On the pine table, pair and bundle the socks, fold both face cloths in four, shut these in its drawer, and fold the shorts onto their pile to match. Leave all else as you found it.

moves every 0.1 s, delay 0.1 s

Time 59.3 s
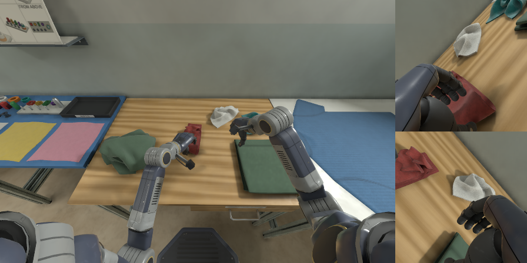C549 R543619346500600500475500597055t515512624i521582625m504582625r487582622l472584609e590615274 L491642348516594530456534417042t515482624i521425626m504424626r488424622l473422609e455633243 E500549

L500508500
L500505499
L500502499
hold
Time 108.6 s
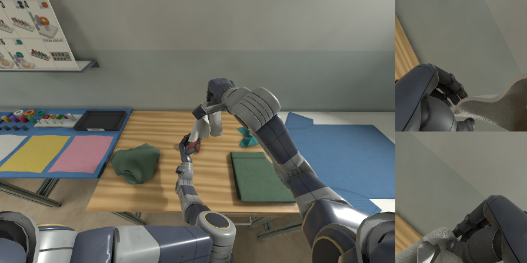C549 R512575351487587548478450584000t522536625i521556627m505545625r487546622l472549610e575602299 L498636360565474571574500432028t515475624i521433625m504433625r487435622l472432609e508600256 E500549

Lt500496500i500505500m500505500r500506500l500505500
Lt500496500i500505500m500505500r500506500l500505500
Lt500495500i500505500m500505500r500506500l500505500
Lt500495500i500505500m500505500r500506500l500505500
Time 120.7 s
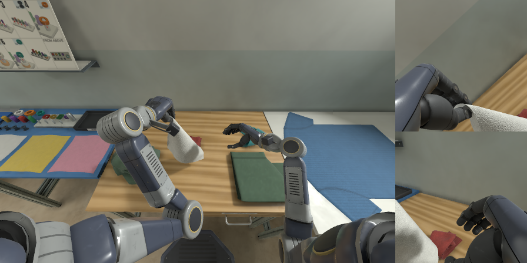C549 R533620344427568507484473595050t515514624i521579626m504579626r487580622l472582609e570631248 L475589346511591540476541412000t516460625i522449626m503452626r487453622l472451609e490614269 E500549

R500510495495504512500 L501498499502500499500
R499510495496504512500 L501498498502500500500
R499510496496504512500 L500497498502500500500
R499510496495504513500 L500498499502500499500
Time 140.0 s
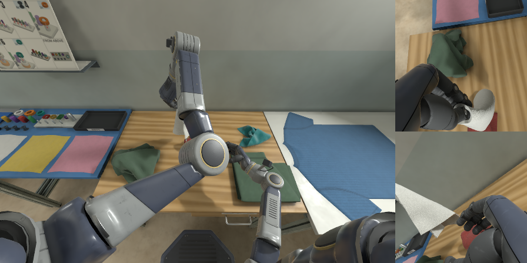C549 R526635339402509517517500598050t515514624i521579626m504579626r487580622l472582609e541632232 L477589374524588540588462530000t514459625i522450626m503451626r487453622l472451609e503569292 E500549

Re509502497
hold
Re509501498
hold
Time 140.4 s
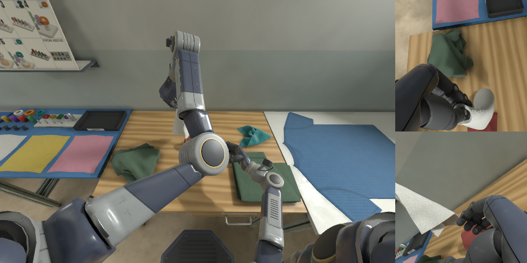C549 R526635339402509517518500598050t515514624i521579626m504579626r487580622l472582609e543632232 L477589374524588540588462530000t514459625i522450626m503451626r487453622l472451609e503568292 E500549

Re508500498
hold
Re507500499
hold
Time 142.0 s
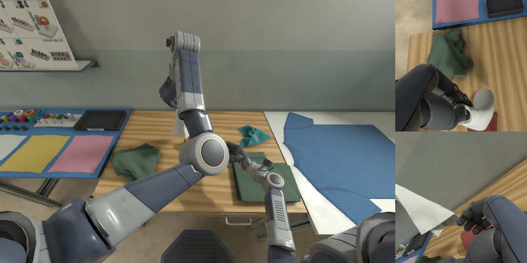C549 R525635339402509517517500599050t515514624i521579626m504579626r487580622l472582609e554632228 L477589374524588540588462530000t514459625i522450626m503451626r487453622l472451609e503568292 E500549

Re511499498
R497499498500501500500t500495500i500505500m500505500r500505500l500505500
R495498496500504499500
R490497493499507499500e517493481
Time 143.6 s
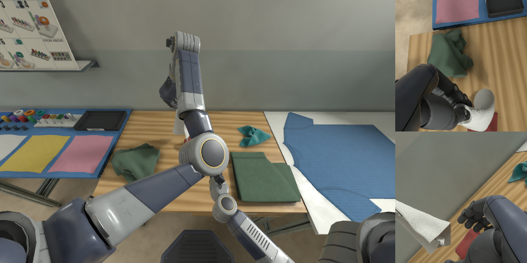C549 R502629334433520572573501568059t515510624i521584626m504584626r487585622l472587609e570629225 L477589374524588540588462530000t514459625i522450626m503451626r487453622l472451609e503568292 E500549

R480496506497514497500
R480496508496514497500
R479496511496514498500
R480497513497514498500
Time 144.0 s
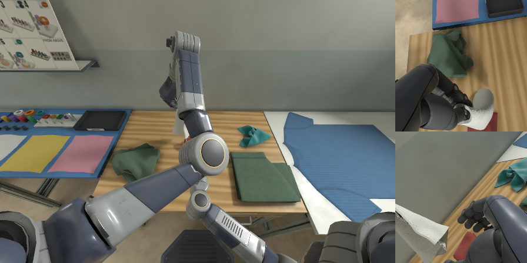C549 R493628339451526583586501551059t515510624i521584626m504584626r487585622l472587609e556633240 L477589374524588540588462530000t514459625i522450626m503451626r487453622l472451609e503568292 E500549

R481497513497513497500
R483496511497511498500
R488497509498508499500
R493498505499504499500
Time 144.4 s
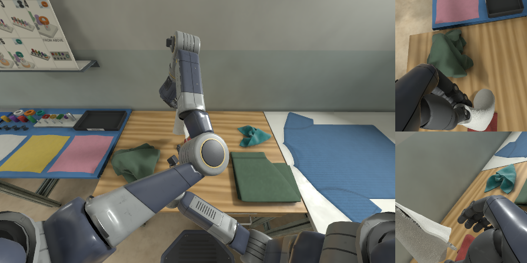C549 R487627344465530589593500536059t515510624i521584626m504584626r487585622l472587609e545633250 L477589374524588540588462530000t515459625i522450626m503451626r487453622l472451609e503568292 E500549

hold
hold
hold
hold
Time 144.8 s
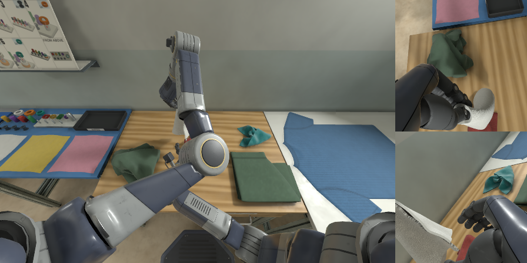C549 R486627345468531589594500534059t515510624i521584626m504584626r487585622l472587609e541632253 L477589374524588540588462530000t515459625i522450626m503451626r487453622l472451609e503568292 E500549

R500500499
hold
hold
hold
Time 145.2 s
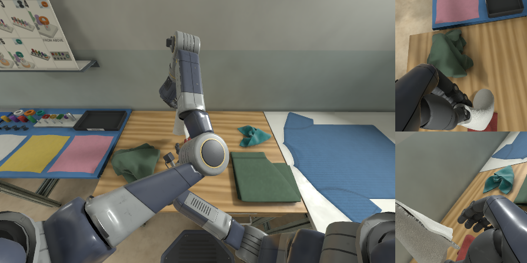C549 R487627345468531589594500534059t515510624i521584626m504584626r487585622l472587609e542632253 L477589374524588540588462530000t515459625i522450626m503451626r487453622l472451609e503568292 E500549

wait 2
R500500502t500506500i500496500m500495500r500495500l500495500
R500500505
R500501508t500506500i500495500m500494500r500495500l500496500
R501503511t500501500i500499500m500499500r500496500l500497500
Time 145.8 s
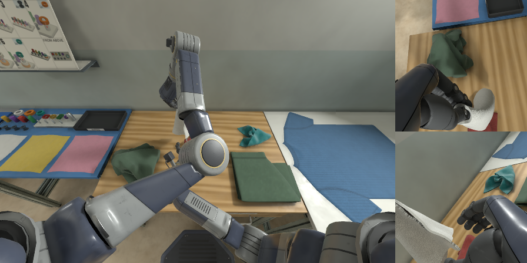C549 R487627346467531589594500534052t515513624i521581626m504580626r487581622l472582609e541632253 L477589374524588540588462530000t515459625i522450626m503451626r487453622l472451609e503568292 E500549

R501503513t500508499i500496499m500497499
R500502514t500501500i500497500m500499500
R500502514t500507499i500495499m500497499
R501503514t500498500i501500500m501500500
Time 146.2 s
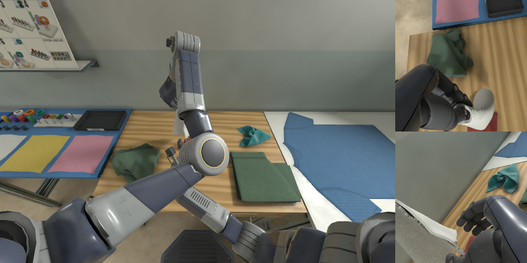C549 R487628352468531589594500534043t515519624i521577625m504577625r487577622l472579609e540631255 L477589374524588540588462530000t515459625i522450626m503451626r487453622l472451609e503568292 E500549

R500502513i500501500m500501500
R501502512t500496501
R501502509
R500500506
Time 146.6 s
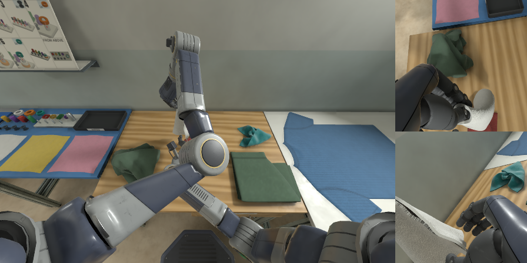C549 R487630358468531589594500534044t515518624i521577625m504577625r487577622l472579609e538630258 L477589374524588540588462530000t515459625i522450626m503451626r487453622l472451609e503568292 E500549

hold
hold
hold
R500500499
R500500499t500505500i500496500m500496500r500495500l500497500
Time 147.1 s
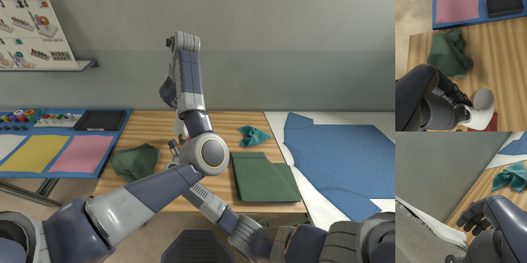C549 R487630360468531589594500534046t515516625i521577625m504577625r487577622l472579609e537630259 L477589374524588540588462530000t515459625i522450626m503451626r487453622l472451609e503568292 E500549

Rt500506500m500495500r500494500l500496500
Rt500506500i500496500m500495500r500494500l500496500
Rt500505500i500496500m500495500r500494500l500496500
Rt500505500i500496500m500495500r500494500l500495500
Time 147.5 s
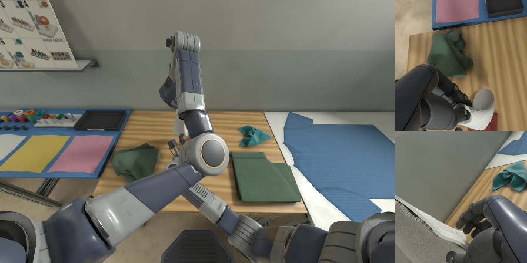C549 R487630360468531589594500534034t515523625i521572625m504572625r487570622l472575609e537630259 L477589374524588540588462530000t515459625i522450626m503451626r487453622l472451609e503568292 E500549

Rt500505500i500496500m500495500r500494500
Rt500505500i500496500m500495500r500494500l500495500
Rt500505500i500496500m500495500r500494500l500495500
Rt500505500i500496500m500495500r500494500l500495500
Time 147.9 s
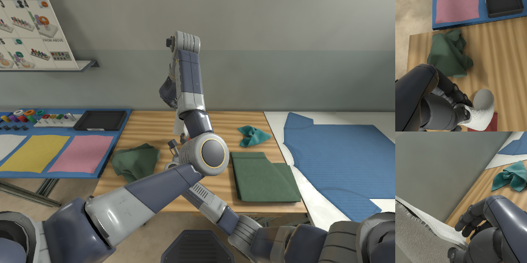C549 R487630360468531589594500534022t515529625i521567625m504565625r487562622l472568609e537630259 L477589374524588540588462530000t515459625i522450626m503451626r487453622l472451609e503568292 E500549

Rt500505500i500496500m500495500r500494500l501494500
Rt500505500i500496500m500495500r500494500l501494500
Rt500505500i500496500m500495500r500494500l500494500
Rt500506500i500496500m500495500r500494499l500494500
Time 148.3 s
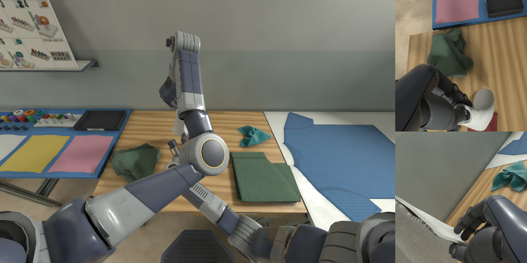C549 R487630360468531589594500534011t515535625i521562625m504559625r487555622l473561609e537630259 L477589374524588540588462530000t515459625i522450626m503451626r487453622l472451609e503568292 E500549

Rt500506500i500496500m500495500r500494499l500494500
Rt500506500i500496500m500495500r500494500l500494500
Rt500507500i500495500m500494500l500494500
Rt500507499i500495500m500494499l500494500
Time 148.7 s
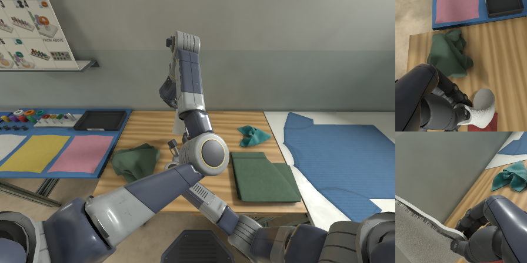C549 R487630360468531589594500534001t515540626i521558626m504554626r487548622l472554610e537630259 L477589374524588540588462530000t515459625i522450626m503451626r487453622l472451609e503568292 E500549

Rt500508499i500494500m500493499l500495500
Rt500504498i500492499
Ri500491498
Ri500491498
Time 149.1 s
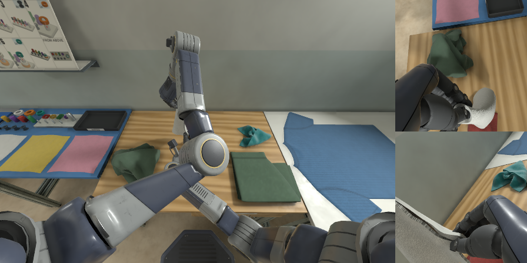C549 R487630360468531589594500534000t516538626i521555627m503551627r487547622l472549610e537630259 L477589374524588540588462530000t515459625i522450626m503451626r487453622l472451609e503568292 E500549

Rt501523493i499491496m501494497
Rt503537486i498485493m501491495
Rt504546479i498480490m501489494
Rm501488493
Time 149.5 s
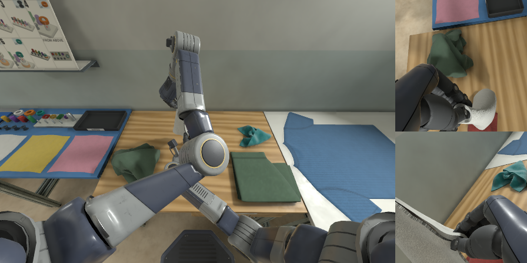C549 R487630360468531589594500534000t515541626i519556627m503550627r487547622l472549610e537630259 L477589374524588540588462530000t515459625i522450626m503451626r487453622l472451609e503568292 E500549

Ri500476489
hold
hold
hold
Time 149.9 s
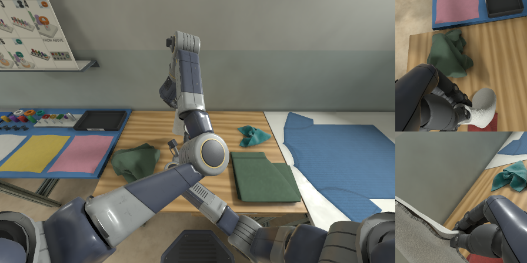C549 R487630360468531589594500534000t518543626i523556627m508550627r487547622l472549610e537630259 L477589374524588540588462530000t515459625i522450626m503451626r487453622l472451609e503568292 E500549

hold
hold
hold
hold
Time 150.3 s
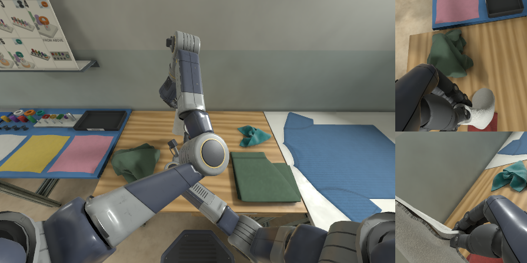C549 R487630360468531589594500534000t518543626i523556627m508550627r487547622l472549610e537630259 L477589374524588540588462530000t515459625i522450626m503451626r487453622l472451609e503568292 E500549

hold
hold
hold
hold
hold
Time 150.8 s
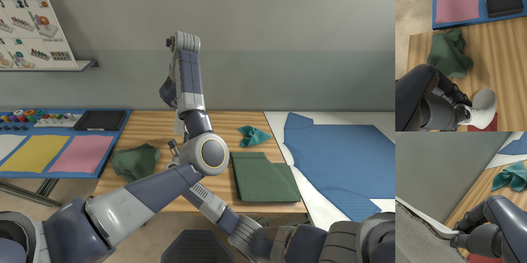C549 R487630360468531589594500534000t518543626i523556627m508550627r487547622l472549610e537630259 L477589374524588540588462530000t515459625i522450626m503451626r487453622l472451609e503568292 E500549

hold
hold
hold
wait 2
Re502499504
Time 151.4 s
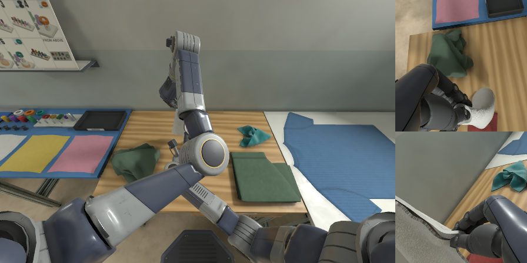C549 R487630360468531589594500534000t518543626i523556627m508550627r487547622l472549610e537630259 L477589374524588540588462530000t515459625i522450626m503451626r487453622l472451609e503568292 E500549

Re505498509
Re507498512
Re508498513
Re508497514
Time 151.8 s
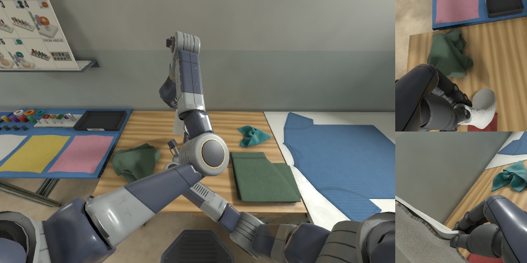C549 R487630360468531589594500534000t518543626i523556627m508550627r487547622l472549610e540630262 L477589374524588540588462530000t515459625i522450626m503451626r487453622l472451609e503569292 E500549

Re508497514
Re508496515
Re508495516
Re508494517
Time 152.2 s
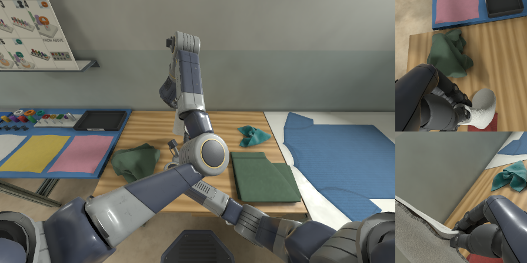C549 R487630360468531589594500534000t518543626i523556627m508550627r487547622l472549610e543628268 L477589374524588540588462530000t515459625i522450626m503451626r487453622l472451609e503569292 E500549

Re507494517
Re507493518
Re507491519
Re507490520
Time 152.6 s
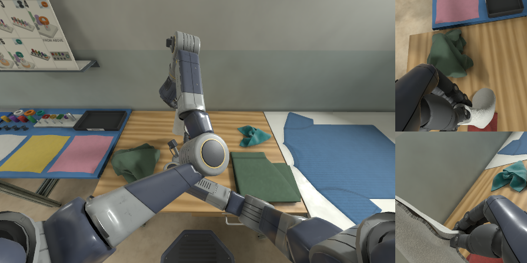C549 R487630360468531589594500534000t518543626i523556627m508550627r487547622l472549610e547626275 L477589374524588540588462530000t515459625i522450626m503451626r487453622l472451609e503569292 E500549

R501499498e507493514 L500499498500501501500
R502499496501498501500e508499503 L500499497500502502500
R505499494503496503500 L500499496500505504500
R508499491506494504500 L501499494500508506500
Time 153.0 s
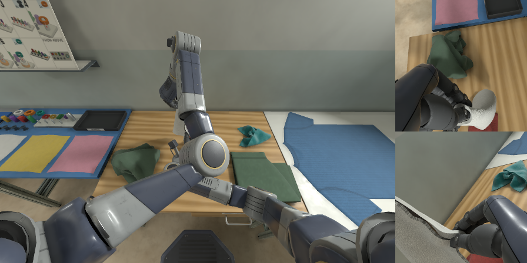C549 R488630360466530589594500535000t518543626i523556627m508550627r487547622l472549610e551623280 L477589373523589540589464529000t515459625i522450626m503451626r487453622l472451609e503569291 E500549

R509498489507493504500 L501500493500510508500
R510498489507492504500 L501500493500511508500
R510499490507492505500 L501500493500511508500
R510499490507492505500 L502501493500511509500e505511489
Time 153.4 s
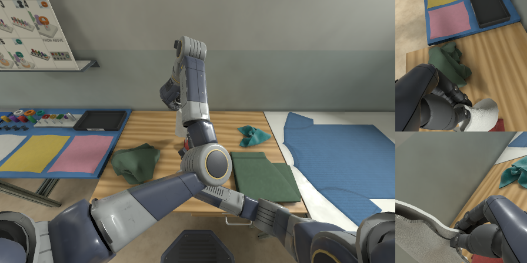C549 R492629355454518587589502546000t518543626i523556627m508550627r487547622l472549610e561629266 L478589371519591536596475513000t515459625i522450626m503451626r487453622l472451609e505575287 E500549

R510499490507492504500e513508463 L501501493500511508500e505510489
R509499491507492504500e510505467 L501500494500510507500
R508498492507493504500e512502476 L501500494500510508500
R509498493507493505500e519497490 L502501494500510508500
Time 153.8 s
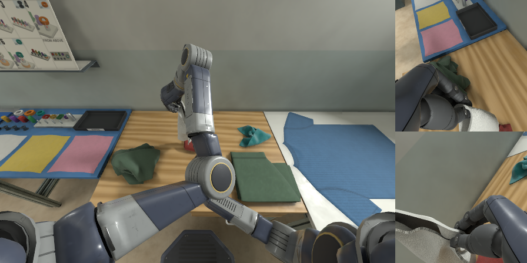C549 R495629352444507582583503556000t518543626i523556627m508550627r487547622l472549610e565631254 L478590369514593533599486499000t515459625i522450626m503451626r487453622l472451609e507579284 E500549

R511499494507492505500e530492505 L502502494500510508500
R512501494507492504500 L503502494500511509500
R511501494507492504500 L502502493500512509500
R510500495507492505500i496476489 L502501493500512508500
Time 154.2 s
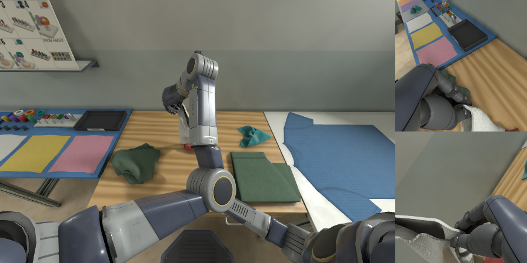C549 R499628349434494575575502566000t518543626i523556627m508550627r487547622l472549610e577628254 L479591366506595531598499483000t515459625i522450626m503451626r487453622l472451609e508585279 E500549

R510500496506492504500 L502501492500511508500
R510500497504491503500 L502501493500511507500
R511500498503490502500 L501502493499512506500
R511500499502490501500 L502503493499513505500
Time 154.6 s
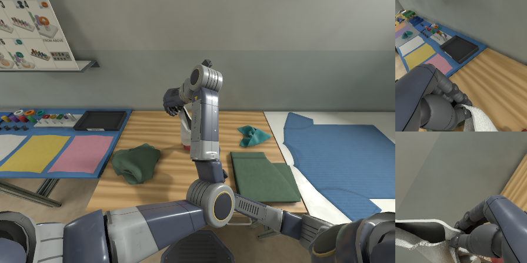C549 R503628347426484565566501575000t518543626i523556627m508550627r487547622l472549610e588622260 L480592364500595530593511465000t515459625i522450626m503451626r487453622l472451609e507591274 E500549

R512500499500490500500 L503503493499513505500
R513499498500490499500 L504503493499513505500
R513499498500490499500 L504503492499513505500e500508489
R513499498500490500500 L505503492498513505500
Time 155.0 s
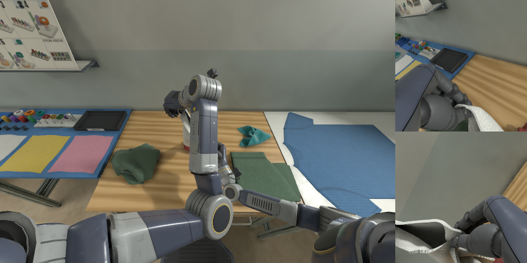C549 R509628346417483552553500585000t518543626i523556627m508550627r487547622l472549610e599613264 L482593361498596528583517447000t515459625i522449626m503451626r487453622l472451609e506596269 E500549

R512499498500490500500 L504504492498513505500
R512499499500490500500 L504505493499513505500
R511499500500489500500 L504505493499513505500
R511499500501489500500 L504504493498513505500
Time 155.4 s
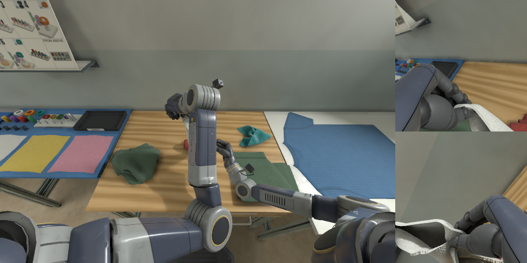C549 R515628345409483537538500593000t518543626i523556627m508550627r487547622l472549610e608600270 L484596358496596526567522429000t515459625i522449626m503451626r487453622l472451609e505602263 E500549

R511499499501490500500 L504504493498513505500
R509499500500490500500 L504504494499513505500
R507499500500490500500 L503504494499513505500
R506499500500490500500 L502503495498513504500
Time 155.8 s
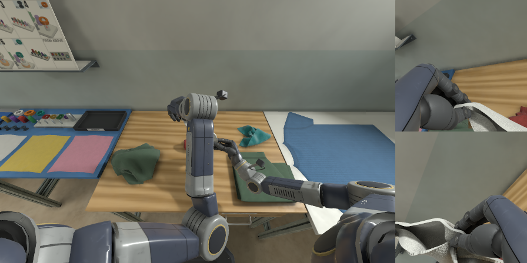C549 R520628345404483522522500597000t518543626i523556627m508550627r487547622l472549610e611590277 L487598355493597525549525417000t515459625i522449626m503451626r487453622l472451609e503606260 E500549

R504499500500490499500 L501503496499512504500e498503495
R502499500501492496500 L500503496500511503500
R501498500502495493500 L499503496500509502500
R501497499503496490500 L497502497500507501500
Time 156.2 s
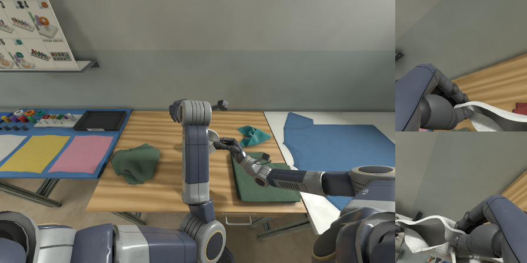C549 R522628345401487509509499600000t518543626i523556627m508551627r487547622l472549610e611583282 L487600354492597525532526409000t515459625i522449626m503451626r487453622l472451609e501608258 E500549

R500496499503497487500e508485497 L497502497500507500500
R500495500503498486500e510489491 L497502497501507500500
R500493501504498486500e509491490 L496502496501506500500
R500493501504498486500e508490491 L496501496501506500500
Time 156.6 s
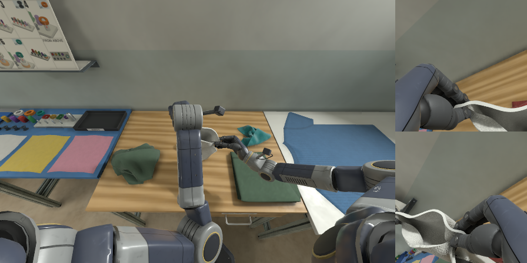C549 R522627345400503505505494600000t518544626i523556627m508551627r487547622l472549610e614578280 L487601353494596526523527406000t515459625i522449626m503451626r487453622l472451609e500609257 E500549

R500493501503498487500e506489494 L495502497501506500500
R500493502503498487500 L494502498501506500500
R499492502504498486500 L494501498501506500500
R499492501504498486500 L494502497501506500500
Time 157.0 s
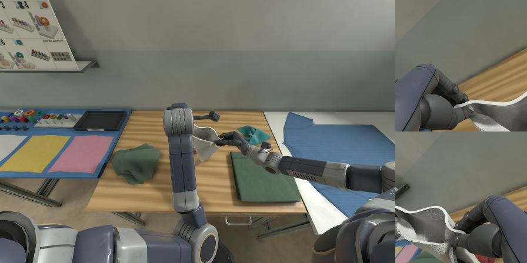C549 R523625346403523503500488599000t518544625i523556627m508551627r487547622l472549610e617574277 L485602352496596528515528405000t515459625i522449626m503451626r487453622l472451609e498612257 E500549

R499492501503498487500 L494502497500506500500
R499491501503498487500 L493501498500506500500
R498491502503498486500 L493502498501507500500
R498492502504498486500 L492502498501507500500
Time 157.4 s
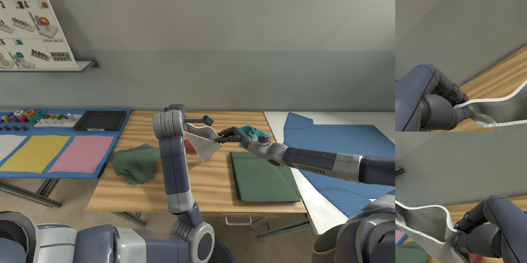C549 R523623347410543501494483598000t518544625i523556627m508551627r487547622l472549610e618565278 L483603352498596528506528404000t515459625i522449626m503451626r487453622l472451609e496614257 E500549

R498492501504498487500 L492502498501506500500
R498491501503498487500 L492502498501506500500
R498492501503498486500 L492502498501506499500
R497492501504499486500 L491502499500506499500
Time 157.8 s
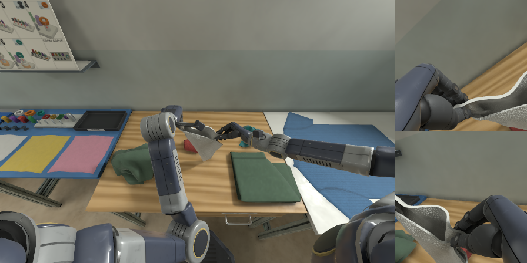C549 R523620349422563502486480597000t518544625i523556627m508551627r487547622l472549610e618556279 L480604351501595530495530405000t515459625i522449626m503451626r487453622l472451609e492616258 E500549

R496492500504500487500 L490502499499505499500
R494492500504501487500 L490503499499505498500e500498509
R492492500504501487500e500521499 L489503499499505497500e500497510
R491492500504501487500 L487503499498505497500
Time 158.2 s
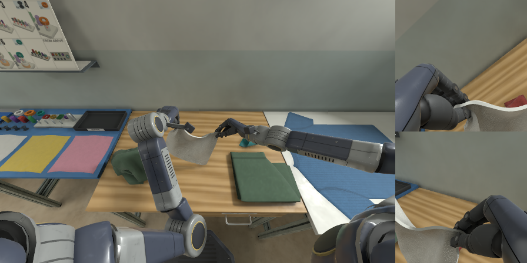C549 R522617349437577506482478596000t518544625i523557627m508551627r487547622l472549610e619561277 L476605351506596528488529405000t515459625i522449626m503451626r487453622l472451609e492615262 E500549

R489492500504501486500 L485502500499505497500
R486492501504502486500 L484503500499505497500
R484492500504502487500 L483503499498505497500
R484491500504502487500 L482504499498505497500
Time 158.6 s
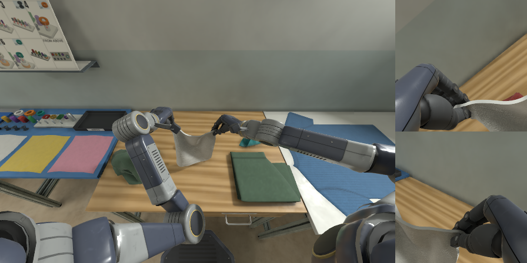C549 R518614350452587511479476595000t518544625i523557627m508551627r487547622l472549610e616565281 L471607351512596526483528406000t515459625i522449626m503451626r487453622l472451609e490615267 E500549

R484491500504502486500 L482504499499504497500
R484492500504501487500 L483503499499504497500
R485492500504501489500 L484503499498504498500
R489494500503501491500 L487502499499503499500
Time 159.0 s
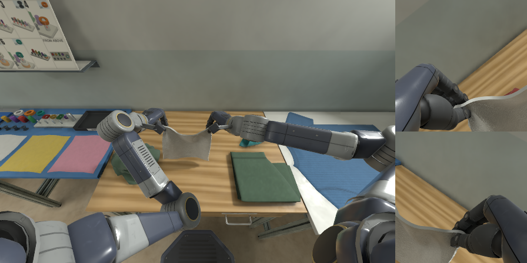C549 R512611351471594518477475594000t518544625i523557627m508551627r487547622l472549610e608562292 L464608351518596523477527406000t515459625i522449626m503451626r487453622l472451609e487614273 E500549

R493496499502501494500 L492501499500502499500e499496508
hold
R499499498 L499499499
R500499499
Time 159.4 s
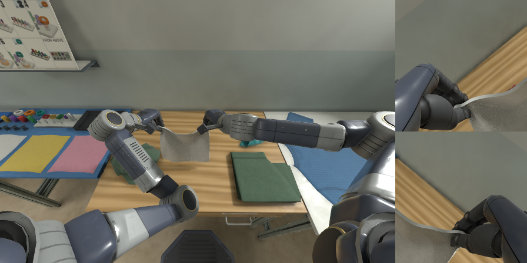C549 R510610351480596521476474594000t518544625i523557627m508551627r487547622l472549610e603559298 L460609351520596521475526407000t515459625i522449626m503451626r487453622l472451609e486613277 E500549

hold
hold
hold
R499500499
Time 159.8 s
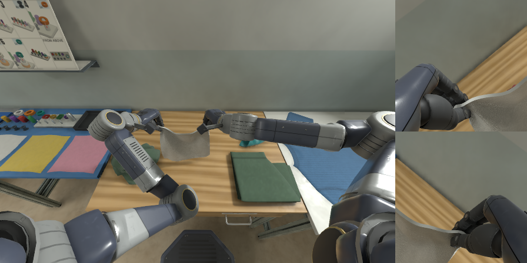C549 R510609351480596521476474593000t518544625i523557627m508551627r487547622l472549610e603559298 L460609351520596521475526407000t515459625i522449626m503451626r487453622l472451609e486613277 E500549

hold
hold
hold
R499500498
